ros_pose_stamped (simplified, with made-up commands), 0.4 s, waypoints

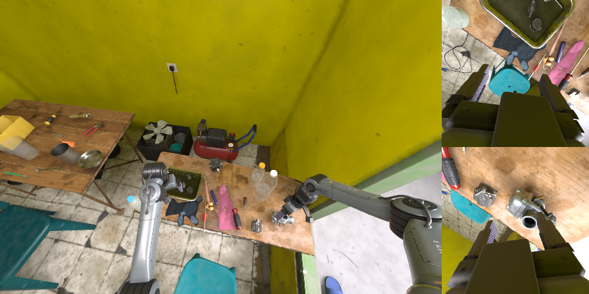R 331 -386 812, -14 33 -93, 22 -91 -36, 76. L 542 149 974, 0 0 -100, 0 -100 0, 94. Base. Camera 229 -18 1725, 55 -14 -83, -25 -97 0
right_pose: {position: {x: 0.3305, y: -0.3862, z: 0.8117}, orientation: {x: -0.975, y: -0.124, z: 0.052, w: 0.177}}
right_gripper: {position: 0.0758}
left_pose: {position: {x: 0.5418, y: 0.1486, z: 0.9739}, orientation: {x: 1.000, y: 0.000, z: 0.000, w: 0.000}}
left_gripper: {position: 0.0940}
base: {forward: 0.0000, left: 0.0000, turn_left: 0.000}

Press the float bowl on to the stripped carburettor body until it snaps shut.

right_pose: {position: {x: 0.3244, y: -0.3108, z: 0.8078}, orientation: {x: -0.994, y: 0.075, z: 0.019, w: 0.076}}
left_pose: {position: {x: 0.5421, y: 0.1491, z: 0.9738}, orientation: {x: 1.000, y: 0.000, z: 0.000, w: 0.000}}
base: {forward: 0.0000, left: 0.0001, turn_left: 0.000}
